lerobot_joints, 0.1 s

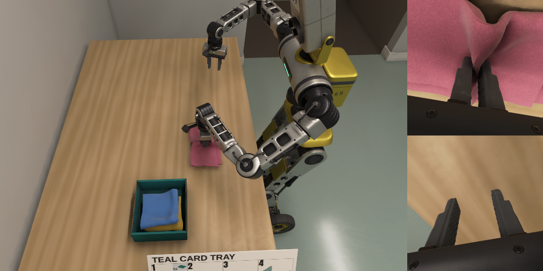R joints 69 81 -77 121 84 -85 -29, 345 -346 132, -1 0 -100, 93 -36 -1, 40. L joints 52 20 -69 93 55 -97 63, 421 58 31, 0 0 -100, -2 -100 0, 9. Torso joints 434. Base. Camera 484 865 1128, -4 -61 -79, -100 7 0
{"right_j1.pos": 68.8, "right_j2.pos": 81.1, "right_j3.pos": -76.8, "right_j4.pos": 120.8, "right_j5.pos": 83.5, "right_j6.pos": -85.1, "right_j7.pos": -29.2, "right_grip.pos": 36, "left_j1.pos": 52.1, "left_j2.pos": 20.3, "left_j3.pos": -68.9, "left_j4.pos": 92.8, "left_j5.pos": 55.1, "left_j6.pos": -96.7, "left_j7.pos": 62.7, "left_grip.pos": 8, "t1.pos": 434.3, "forward.pos": 0.0, "left.pos": 0.0, "turn_left.pos": 0.0}

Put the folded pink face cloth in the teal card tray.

{"right_j1.pos": 68.8, "right_j2.pos": 81.1, "right_j3.pos": -76.8, "right_j4.pos": 120.8, "right_j5.pos": 83.5, "right_j6.pos": -85.1, "right_j7.pos": -29.2, "right_grip.pos": 36, "left_j1.pos": 54.2, "left_j2.pos": 20.6, "left_j3.pos": -66.9, "left_j4.pos": 95.5, "left_j5.pos": 57.4, "left_j6.pos": -100.6, "left_j7.pos": 64.0, "left_grip.pos": 5, "t1.pos": 434.5, "forward.pos": 0.0, "left.pos": 0.0, "turn_left.pos": 0.0}
